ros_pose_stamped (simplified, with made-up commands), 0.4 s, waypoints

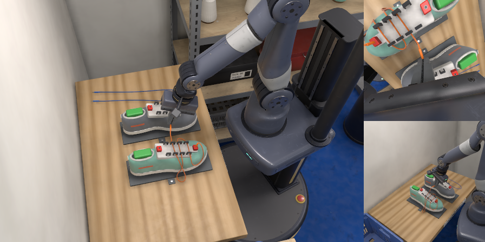R 379 -107 149, 28 -8 -96, 84 -46 29, 2. Base. Camera 706 562 1239, -27 -49 -83, -88 48 0
pose: {position: {x: 0.3788, y: -0.1070, z: 0.1492}, orientation: {x: 0.849, y: 0.507, z: 0.102, w: 0.109}}
gripper: {position: 0.0021}
base: {forward: 0.0000, left: 0.0000, turn_left: 0.000}

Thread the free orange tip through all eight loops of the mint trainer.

pose: {position: {x: 0.3672, y: -0.1059, z: 0.2422}, orientation: {x: 0.965, y: 0.219, z: 0.128, w: 0.072}}
gripper: {position: 0.0002}
